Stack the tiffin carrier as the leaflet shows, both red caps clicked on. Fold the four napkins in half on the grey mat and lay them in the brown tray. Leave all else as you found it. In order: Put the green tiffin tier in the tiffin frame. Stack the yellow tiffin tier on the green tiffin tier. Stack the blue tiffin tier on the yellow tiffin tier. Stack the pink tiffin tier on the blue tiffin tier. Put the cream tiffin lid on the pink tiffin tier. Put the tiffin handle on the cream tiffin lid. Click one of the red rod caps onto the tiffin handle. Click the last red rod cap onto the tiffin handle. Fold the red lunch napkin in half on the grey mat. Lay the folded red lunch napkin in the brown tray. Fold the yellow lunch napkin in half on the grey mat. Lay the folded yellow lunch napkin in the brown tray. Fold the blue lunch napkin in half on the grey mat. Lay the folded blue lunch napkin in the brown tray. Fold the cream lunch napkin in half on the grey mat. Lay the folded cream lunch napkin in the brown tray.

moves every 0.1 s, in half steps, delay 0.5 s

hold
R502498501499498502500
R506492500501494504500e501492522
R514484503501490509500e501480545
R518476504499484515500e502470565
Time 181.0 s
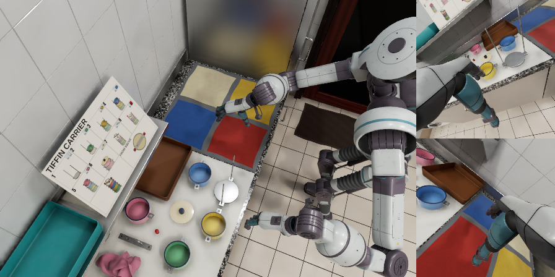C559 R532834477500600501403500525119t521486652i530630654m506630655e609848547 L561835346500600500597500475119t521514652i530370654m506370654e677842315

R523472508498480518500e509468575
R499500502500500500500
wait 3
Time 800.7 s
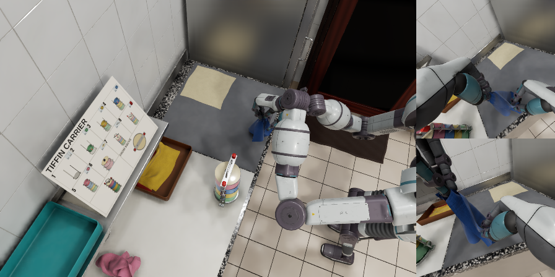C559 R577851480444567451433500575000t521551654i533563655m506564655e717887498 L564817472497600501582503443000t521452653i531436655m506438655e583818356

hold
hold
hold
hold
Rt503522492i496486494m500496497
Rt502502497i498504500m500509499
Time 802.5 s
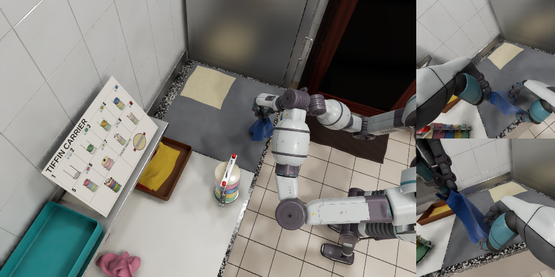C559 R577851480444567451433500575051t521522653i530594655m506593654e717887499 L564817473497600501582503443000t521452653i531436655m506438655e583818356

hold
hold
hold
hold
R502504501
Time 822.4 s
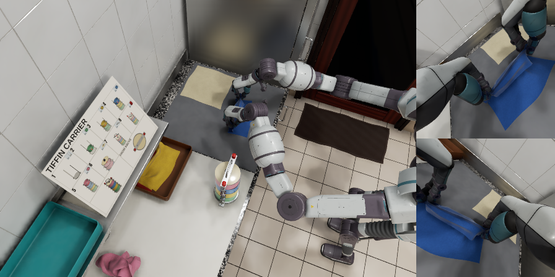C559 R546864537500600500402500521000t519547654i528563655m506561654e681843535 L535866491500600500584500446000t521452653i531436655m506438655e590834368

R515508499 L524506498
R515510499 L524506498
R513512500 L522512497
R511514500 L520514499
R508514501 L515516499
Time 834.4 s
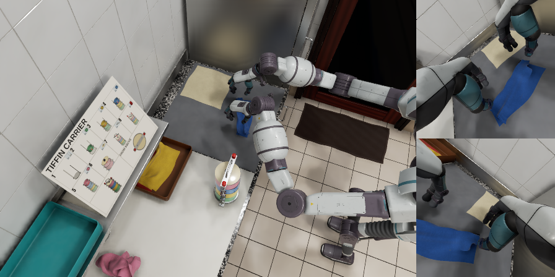C559 R545855539500600500404500527046t521525654i530591655m506591654e678840536 L540857494500600500585500448041t521473653i530411654m506411654e590831371

R501502498500498500500t500503500i500498500m500498500 L503504499t500498500m500501500
R504508495t500507500i500495500m500495500 L506508496500502500500t500495500i500504500m500505500
R505514491500496500500t500510500i500492500m500492500 L511514493500506500500t500492500i500507500m500508500
R506518489500494500500t500511500i500490500m500490500 L515518493500508500500t500490500i500510500m500511500
R507520486502494501500t500510500i500489500m500489500 L517522493500510500500t500491500i500510500m500505500
R509524486500494500500t500505498i500497499m500499499 L518526492500512500500t500498500i500504500m500505500
R509526486500494500500t500500499i500499500m500499500 L518528492500512500500t500498500i500504500m500503500
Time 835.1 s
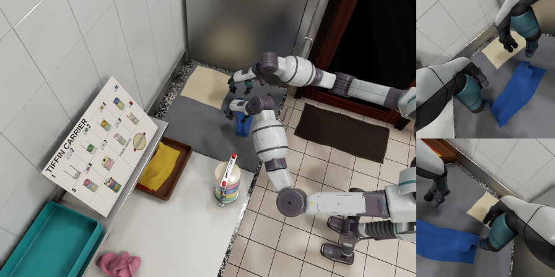C559 R545854539500600500404500527045t521525654i530591655m506590654e678839536 L540857494500600500585500448041t521473653i530411654m506411654e589830371

R506528489t500501500i500498500m500498500 L518528492500510500500t500500499i500501500m500501500
R506530489500498500500t500504500i500496500m500497500 L515528495500508500500t501492498i500505499m500502499
R505530493500498500500t501514496i500490497m500495498 L513530494500508500500t500499500i500501500m500501500
R504528495t500499500i500499500m500498500 L510530495500506500500t500498500i500502500
R502524494500498500500t500499500i500499500m500500501 L508526496500506500500t500492498i500506498m500504499
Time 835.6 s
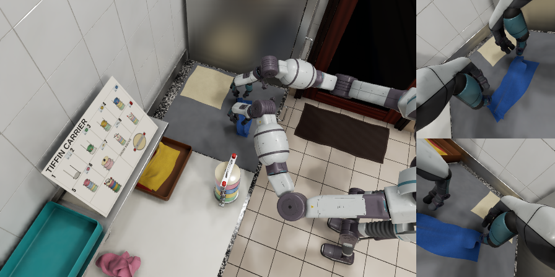C559 R547859536500600500403500522018t522539653i530578655m506578654e681842536 L543862492500600500581500442019t522461653i530423654m506422654e590834368

R502518494t500504499i500497499m500498500 L508520496t499501501i500499500m500500501
R501512496t500498502i500502501m500500501 L505514498t500497499i500502499m500502499
Rt500503499i500498499m500498499 Lt499505502i500496502m500498501
R500502500t499494502i500504502m500501501 L500502500t500503501m500499500
Ri500502501
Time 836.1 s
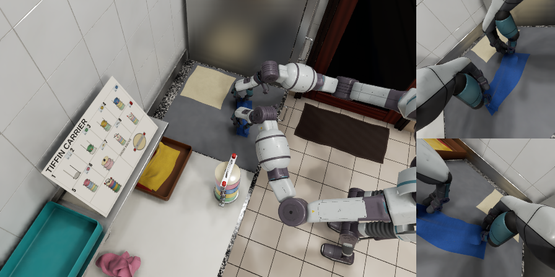C559 R548866534500600500402500520006t522547651i530572653m506575653e683846535 L547869491499600500577500436013t522459652i530426654m506425654e592838363

Li500499500
hold
hold
hold
R500502500 L500502500
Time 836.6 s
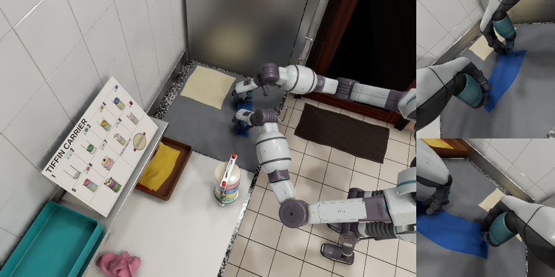C559 R549869533500600500402500519009t522544652i530572654m506574654e684847534 L548872490500600500576500435012t521458653i530426655m506425654e593839363

R500504500 L500504500
hold
R500504500 L500504500
R500504500
L500504500
R500504500
R500504500 L500504500
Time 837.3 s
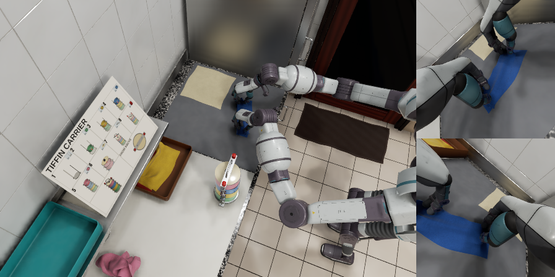C559 R549869533500600500402500519014t521541653i530575655m506575655e684847534 L548873490500600500576500435014t521459653i530425655m506425654e593839362

R500504500 L500504500
R500502500
hold
hold
hold
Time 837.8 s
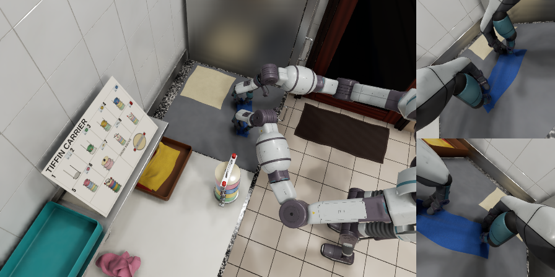C559 R549870533500600500402500519014t521541653i530575655m506575655e684847534 L548873490500600500576500435014t521459653i530425655m506425654e593840362

hold
R500502500 L500502500
hold
R500504500 L500504500
R500504500
L500504500
R500504500 L500504500
R500504500 L500504500
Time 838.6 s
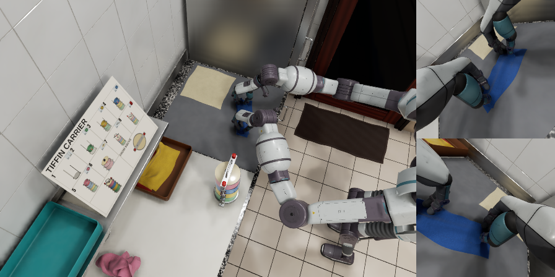C559 R549871533500600500402500519014t521541653i530575655m506575655e684847534 L548874490500600500576500435014t521459653i530425655m506425654e594840362

R500504500 L500504500
R500504500m500500499
L500504500
R500504500 L500504500
R500504500m500501500 L500504500
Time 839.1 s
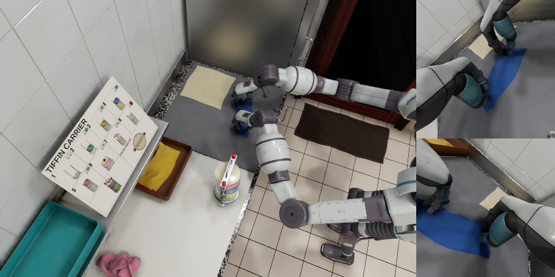C559 R549871533500600500402500519014t521541653i530575655m506575655e685848534 L548875490500600500576500435014t521459653i530425655m506425654e594840362

L500504500
Rm500501501
R499502502m500501501 Lm500499500
hold
Rm500501501
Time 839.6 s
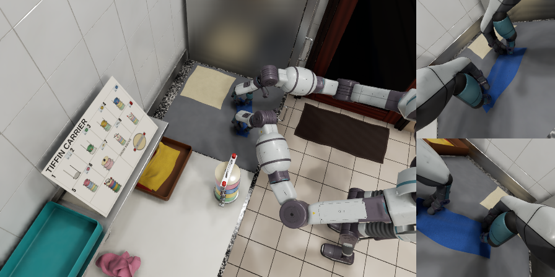C559 R549872533500600500402500519014t521541653i530575655m506575654e685848534 L548875490499600500576500435014t521459653i530425655m506425654e594841362

hold
R500502500 L500504500
R507502498 L503504497m500500501
R512502496i500501499 L508504494
R517502493 L511504493t500501501
R516502491 L513504494t500502501
R515502493i500500501 L513504492
R515504493 L513504492
R517504493m500499500 L513504492
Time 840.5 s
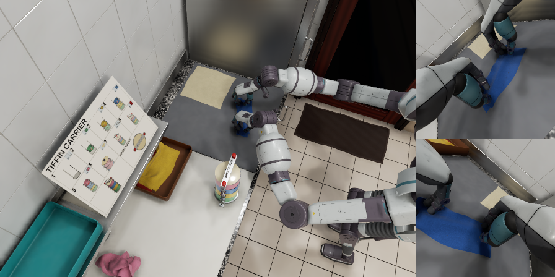C559 R550873533500600501402500519014t521540653i530575655m506576655e685848534 L548875490499600500576500435013t521458653i530425655m506424655e594841362

R517504493m500499499 L513504494t500504500m500500499
R517504493 L513504494
R517506493 L513504494
R517504493 L513502494
R518504492i500499499 L513504492t500499500
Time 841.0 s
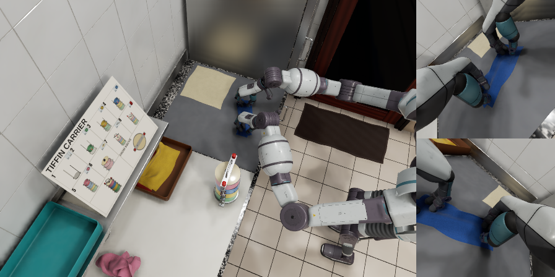C559 R554873531500600501402499519015t521540653i530576655m506576655e689850535 L552875488499600500576500435013t521458653i530425655m506424655e595842360

R517504493 L512504491t500497499i500503499
R517504493 L511504493t501492498i500505498m500502499
R517504493 L511504493t501489497i500508498m500503499
R518504492 L513504494501502498500t501489497i500507498m500503499
R518504492 L513502492t501492498i499506498m500503499
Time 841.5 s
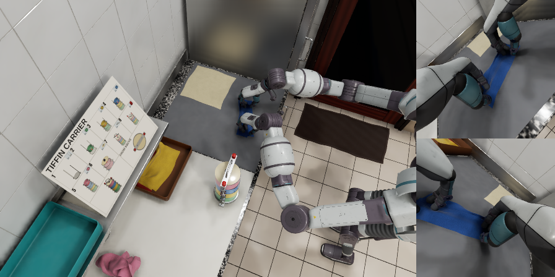C559 R558873529499600501402499519015t521540653i530576655m506575654e693852536 L555875487499600500576501435017t521462653i530424655m506425654e595843358

R517504493 L513502494t500496499
R515504493 L511502493t500499500i500502499m500501500
R515504493i500500501m500499501 L510502495t500502501i500501501
R510504495 L508502496t500503501i500500501m500499501
Lt499504501i500499501
